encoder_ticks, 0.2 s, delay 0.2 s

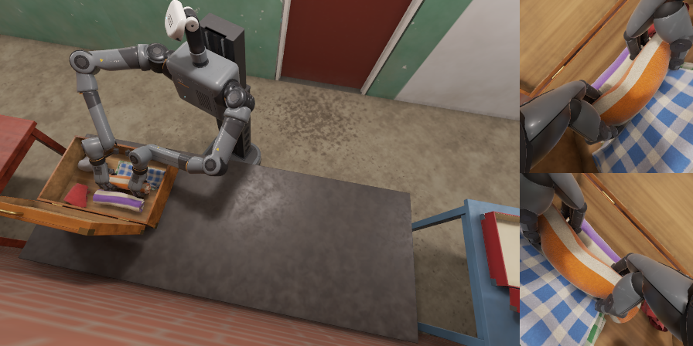R joints 88 66 -120 99 71 -14 36, 625 -223 809, -5 -1 -100, 85 52 -5, 32, tips 17 22 125, 26 70 126, 6 71 126, -14 67 123. L joints 61 21 -78 90 29 -80 92, 573 -81 811, -5 -2 -100, -99 -9 5, 31, tips 17 -23 124, 26 -70 125, 6 -70 125, -14 -66 123. Torso joints 620. Base. Camera 635 623 1999, -35 -18 -92, -52 85 3
3048,2795,686,3170,2857,1889,2459,32,17,22,125,26,70,126,6,71,126,-14,67,123,2744,2290,1155,3068,2381,1140,3095,31,17,-23,124,26,-70,125,6,-70,125,-14,-66,123,620,0,0,2048

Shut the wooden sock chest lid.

3059,2795,684,3172,2876,1885,2446,78,17,-1,123,28,94,124,6,94,125,-17,94,121,2748,2293,1162,3071,2386,1136,3090,78,17,1,124,28,-94,125,6,-94,125,-17,-94,121,620,0,0,2048
